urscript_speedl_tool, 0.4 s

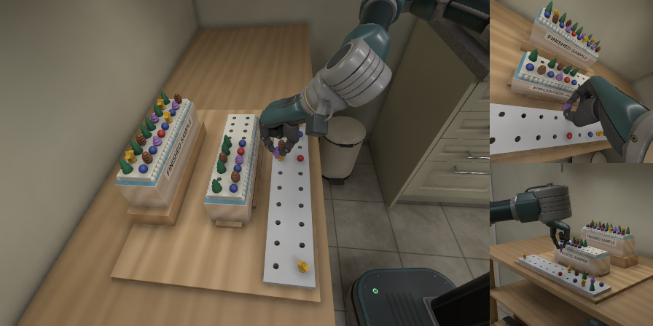R 32 384 372, -5 100 3, -87 -6 48, 3, tips 15 33 124, 16 58 125, 6 44 67, -10 41 59, -21 40 54. Camera 518, -7 75 66, 100 10 0

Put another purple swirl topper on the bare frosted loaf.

speedl(in_tool([-0.014, 0.222, -0.056, 0.00, 0.01, 0.07]), a=5)
rq_move(255)
set_thumb([0.000, 0.000, 0.000])
set_index([0.000, 0.000, 0.000])
set_middle([0.000, 0.000, 0.000])
set_ring([0.000, 0.000, 0.000])
set_little([0.000, 0.000, 0.000])
